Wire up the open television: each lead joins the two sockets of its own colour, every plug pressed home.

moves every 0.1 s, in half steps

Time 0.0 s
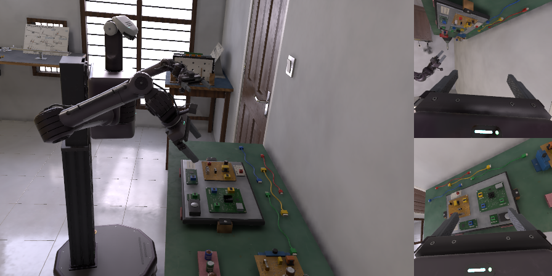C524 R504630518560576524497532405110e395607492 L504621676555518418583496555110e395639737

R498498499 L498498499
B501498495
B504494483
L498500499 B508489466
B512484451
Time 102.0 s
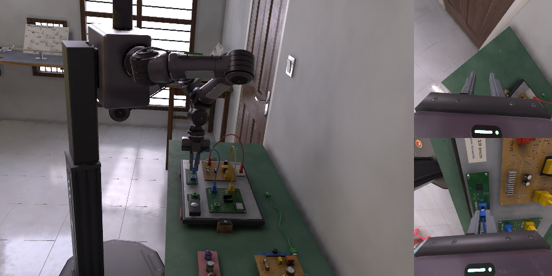C524 R503673558501598482600500508010e531558523 L504636663544588518573477435030e411642633

R499504504511500500500
hold
hold
hold
hold
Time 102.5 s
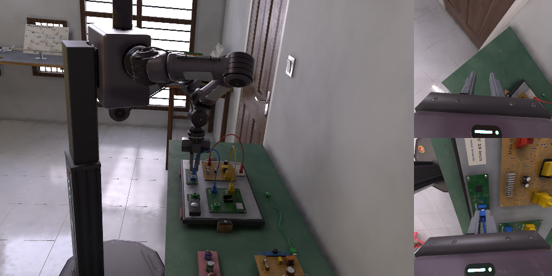C524 R503673558501599485600500508010e530559518 L504636663544588518573477435030e411642633

R496500499e500508500
R496504499e500514494
R497506501e500516489
R497504501e499520491
R498504499e499516496
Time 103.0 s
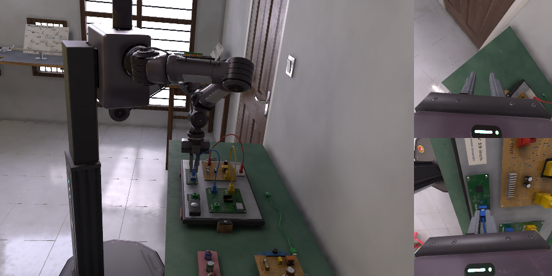C524 R503675558501599485600500508010e530562516 L504636663544588518573477435030e411642633

R498502499e500516494
R497502501e499518491
R498504499e500514494
R498504499e501506498
R498504499e502504501
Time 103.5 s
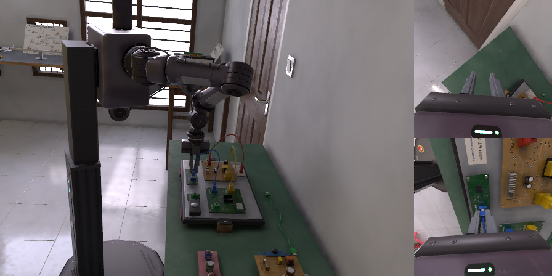C524 R503675558501599485600500508010e529565514 L504636663544588518573477435030e411642633

Re500504500
R498498499
hold
hold
hold
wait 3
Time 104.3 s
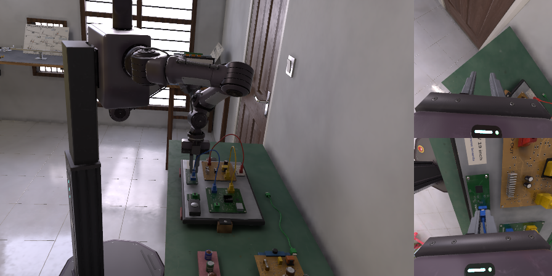C524 R503675558501599485600500508010e529565514 L504636663544588518573477435030e411642633

R497500501
hold
R497502501
R497504501
R497506501
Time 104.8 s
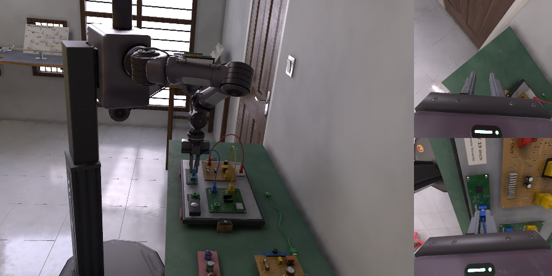C524 R503675558501599484600500508010e529566514 L504636663544588518573477435030e411642633

R497508501
Re499516491
R497508501
R497510501e498518489
hold
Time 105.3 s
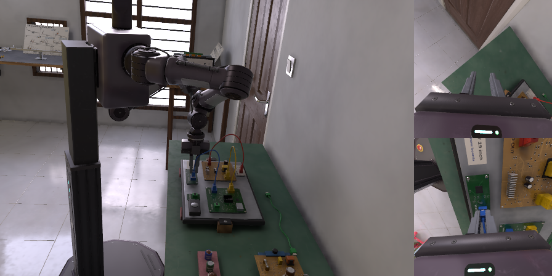C524 R503675558501599484600500508010e529568513 L504636663544588518573477435030e411641633

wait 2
R498510499
R498512499
hold
R498514499
hold
R498514499
